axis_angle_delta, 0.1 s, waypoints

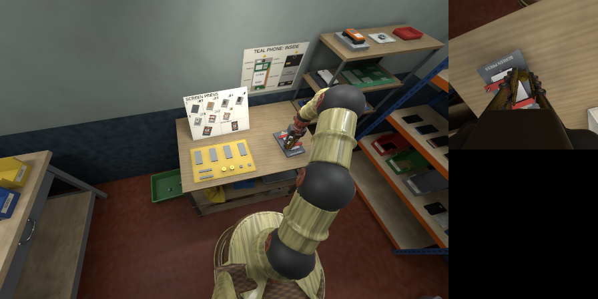R 604 -301 68, 0 0 -100, 18 98 0, 24. Base. Camera 47 181 966, 53 -6 -84, -11 -99 0

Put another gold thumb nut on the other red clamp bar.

position: 0.0 0.0 -0.2; rotation: 0.13 0.11 -0.99 0.3; gripper: 1.6
base: 0.0 0.0 0.0
